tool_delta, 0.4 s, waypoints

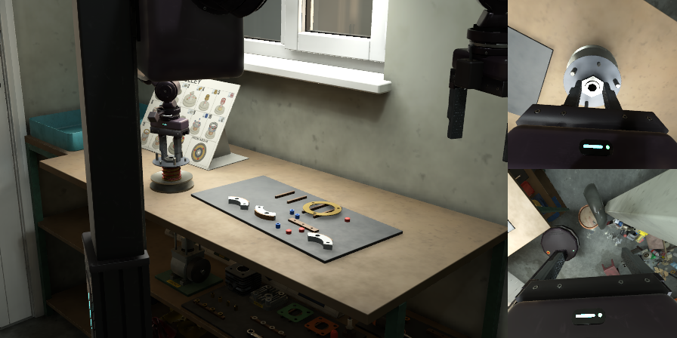R 316 239 856, 0 100 0, 33 0 -94, 110. L -249 572 1857, 1 100 1, -88 0 47, 38. Base. Camera 1466, 0 31 95, 100 0 0

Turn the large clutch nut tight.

R500498499500500500500 L501501500500501503514 B500499499
